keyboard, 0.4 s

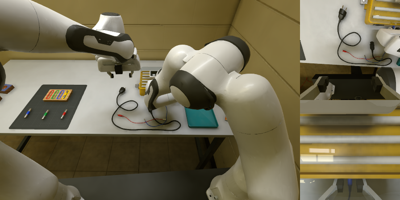R 72 683 718, 0 89 46, 100 0 -1, 23. L -146 466 618, 0 100 0, 100 0 6, 80. Camera 735, 0 72 69, 100 0 0

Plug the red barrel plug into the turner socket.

R> r10 s7 L> a12 r4 s3
